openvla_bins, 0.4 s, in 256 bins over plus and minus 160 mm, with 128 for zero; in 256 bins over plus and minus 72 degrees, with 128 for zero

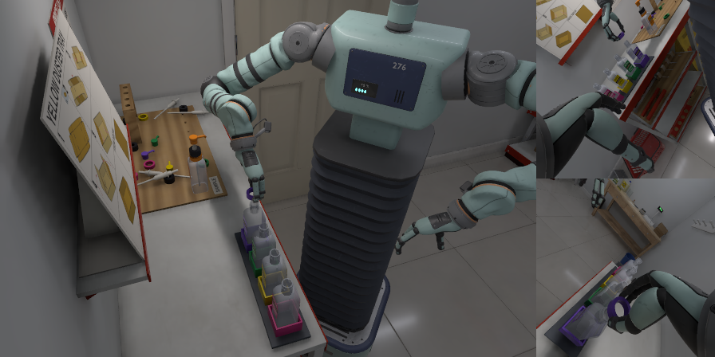R -32 34 992, -1 76 65, 31 62 -72, 32, tips 12 14 104, 18 58 105, 3 60 105. L 346 157 896, -1 76 65, 100 -2 4, 81, tips 13 10 103, 18 -89 104, 3 -90 105. Base. Camera 879, 1 -76 -65

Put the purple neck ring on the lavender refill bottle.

129 142 140 128 129 127 54 128 128 128 128 128 128 128 128 128 128 128 128 128 128 128 255 128 128 128 128 128 128 128 128 128 128 128 128
